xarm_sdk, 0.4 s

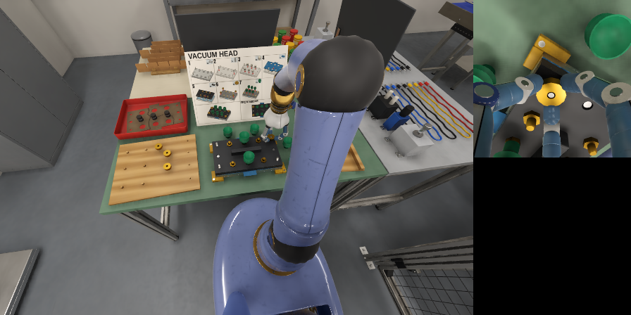R 453 -72 61, 0 0 -100, -100 -3 0, 23, tips 0 -19 146, 16 9 146, -19 10 146. Base. Head -9 57. Camera 9 140 636, 53 -8 -84, -15 -99 0
arm.set_servo_cartesian([453.4, -71.6, 61.2, -179.8, 0.1, -88.1])
arm.set_gripper_position(137)
arm.move_thumb(0.0, -18.8, 146.1)
arm.move_index(16.2, 8.6, 146.1)
arm.move_middle(-18.6, 10.0, 146.1)
base.move(0.0, 0.0, 0.0)
head.move(-8.6, 57.4)

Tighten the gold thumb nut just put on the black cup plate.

arm.set_servo_cartesian([453.8, -70.6, 62.0, -179.8, 0.1, -84.6])
arm.set_gripper_position(60)
arm.move_thumb(0.0, -18.9, 146.1)
arm.move_index(16.3, 8.6, 146.1)
base.move(0.1, -0.1, 0.0)
head.move(-8.5, 57.2)
